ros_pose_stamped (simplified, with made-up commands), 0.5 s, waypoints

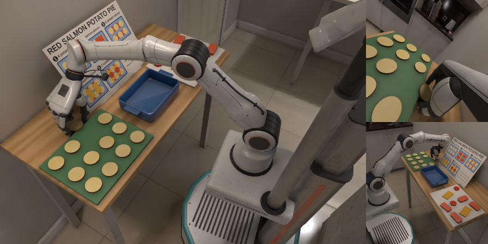R 734 187 21, 0 1 -100, 13 99 1, 39, tips 21 25 177, 21 109 178, 9 62 106, -14 57 94, -31 56 85. Base. Camera 97 678 909, 23 -59 -77, -92 -39 3
pose: {position: {x: 0.7342, y: 0.1872, z: 0.0215}, orientation: {x: 0.063, y: 0.998, z: 0.004, w: 0.000}}
gripper: {position: 0.0393}
thumb: {thumb_x: 0.0212, thumb_y: 0.0246, thumb_z: 0.1768}
index: {index_x: 0.0214, index_y: 0.1085, index_z: 0.1782}
middle: {middle_x: 0.0090, middle_y: 0.0619, middle_z: 0.1058}
ring: {ring_x: -0.0140, ring_y: 0.0570, ring_z: 0.0939}
little: {little_x: -0.0307, little_y: 0.0557, little_z: 0.0845}
base: {forward: 0.0000, left: 0.0000, turn_left: 0.000}

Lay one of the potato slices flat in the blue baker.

pose: {position: {x: 0.7345, y: 0.1869, z: 0.0213}, orientation: {x: 0.063, y: 0.998, z: 0.005, w: 0.001}}
gripper: {position: 0.0285}
thumb: {thumb_x: 0.0212, thumb_y: 0.0306, thumb_z: 0.1768}
index: {index_x: 0.0215, index_y: 0.1017, index_z: 0.1783}
middle: {middle_x: 0.0090, middle_y: 0.0619, middle_z: 0.1059}
ring: {ring_x: -0.0140, ring_y: 0.0569, ring_z: 0.0938}
little: {little_x: -0.0294, little_y: 0.0556, little_z: 0.0840}
base: {forward: -0.0001, left: 0.0002, turn_left: 0.000}
